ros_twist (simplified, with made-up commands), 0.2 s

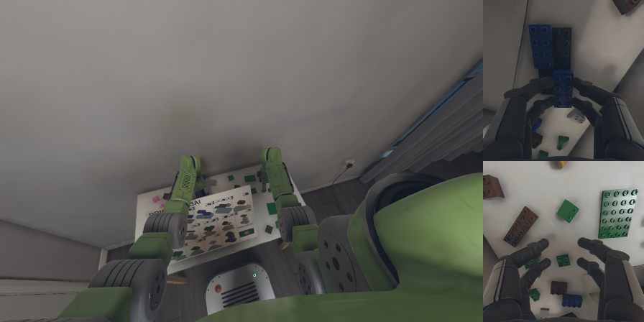R 502 -275 70, 0 0 -100, -98 19 0, 44, tips 18 -30 146, 18 30 147, -18 30 146, -18 -30 147. L 569 67 51, -1 1 -100, 94 34 -1, 25, tips 18 19 146, 18 -22 146, -18 -21 146, -18 20 146. Base. Camera 105 -22 907, 57 -17 -81, -29 -96 0

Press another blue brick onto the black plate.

right_twist: {linear: {x: 0.000, y: 0.000, z: 0.000}, angular: {x: 0.00, y: 0.00, z: 0.00}}
right_gripper: {position: 0.044}
right_thumb: {thumb_x: 0.000, thumb_y: 0.000, thumb_z: 0.000}
right_index: {index_x: 0.000, index_y: 0.000, index_z: 0.000}
right_middle: {middle_x: 0.000, middle_y: 0.000, middle_z: 0.000}
right_ring: {ring_x: 0.000, ring_y: 0.000, ring_z: 0.000}
left_twist: {linear: {x: 0.001, y: -0.001, z: -0.003}, angular: {x: 0.00, y: 0.00, z: 0.00}}
left_gripper: {position: 0.010}
left_thumb: {thumb_x: 0.000, thumb_y: 0.000, thumb_z: 0.000}
left_index: {index_x: 0.000, index_y: 0.000, index_z: 0.000}
left_middle: {middle_x: 0.000, middle_y: 0.000, middle_z: 0.000}
left_ring: {ring_x: 0.000, ring_y: 0.000, ring_z: 0.000}
cmd_vel: {linear: {x: 0.000, y: 0.000}, angular: {z: 0.00}}
